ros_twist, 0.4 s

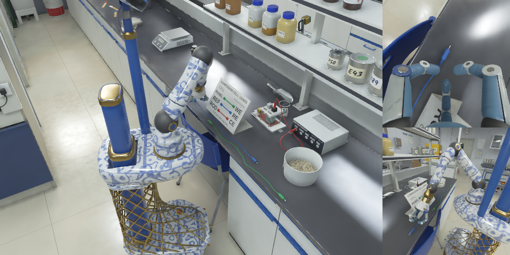R 245 499 879, -2 58 -82, 86 43 28, 29, tips 0 -23 133, 20 12 132, -19 11 133. Base. Camera 118 -1221 2022, 3 78 -62, 100 -8 -5

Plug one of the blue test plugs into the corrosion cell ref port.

twist: {linear: {x: -0.016, y: 0.044, z: -0.033}, angular: {x: 0.00, y: 0.00, z: 0.19}}
gripper: {position: 0.029}
thumb: {thumb_x: 0.000, thumb_y: 0.000, thumb_z: 0.000}
index: {index_x: 0.000, index_y: 0.000, index_z: 0.000}
middle: {middle_x: 0.000, middle_y: 0.000, middle_z: 0.000}
cmd_vel: {linear: {x: 0.000, y: 0.000}, angular: {z: 0.000}}
